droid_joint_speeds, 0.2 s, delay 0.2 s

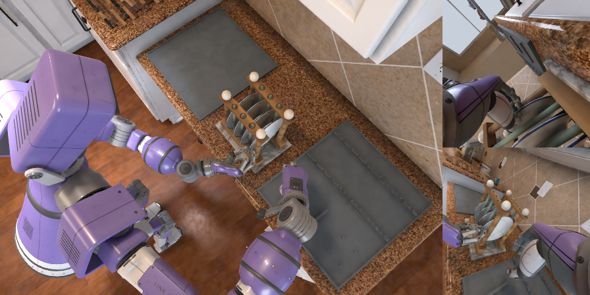R joints 78 87 -51 100 113 -49 -34, 497 -380 227, 14 10 -98, 79 59 17, 33, tips 15 23 124, 23 71 126, 6 71 125, -10 40 66. L joints 55 -3 -75 84 -65 -42 -5, 508 -219 133, 99 6 10, -7 100 1, 7, tips 15 -34 123, 24 -56 125, 7 -56 125, -10 -43 57. Torso joints 418. Base. Camera 249 -430 1118, 19 27 -94, 74 -67 -5

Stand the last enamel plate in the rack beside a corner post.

[0.00, 0.00, 0.00, 0.00, 0.00, 0.00, 0.00, 0.65, 0.000, 0.000, 0.000, 0.000, 0.000, 0.000, 0.000, 0.000, 0.000, 0.000, 0.000, 0.000, -0.02, 0.00, -0.01, 0.03, -0.01, -0.02, -0.02, 0.86, 0.000, -0.012, 0.004, 0.000, 0.000, 0.000, 0.000, 0.000, 0.000, 0.000, -0.003, 0.008, 0.000, 0.000, 0.000, 0.00]
